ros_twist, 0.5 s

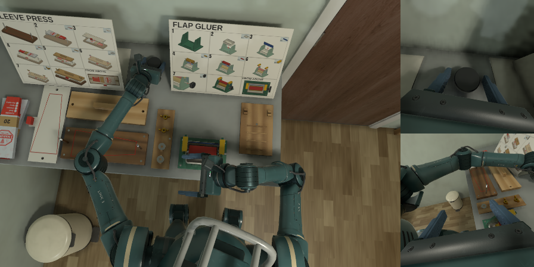R 293 94 217, 0 84 -55, 100 0 1, 100. L 755 276 27, 80 -13 -58, -16 -99 0, 72. Base. Camera 209 44 1122, 23 1 -97, 9 -100 1

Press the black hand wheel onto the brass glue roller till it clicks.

right_twist: {linear: {x: 0.000, y: 0.000, z: 0.000}, angular: {x: 0.00, y: 0.00, z: 0.00}}
right_gripper: {position: 0.100}
left_twist: {linear: {x: 0.001, y: 0.001, z: -0.002}, angular: {x: 0.00, y: 0.00, z: 0.00}}
left_gripper: {position: 0.045}
cmd_vel: {linear: {x: 0.000, y: 0.000}, angular: {z: 0.000}}
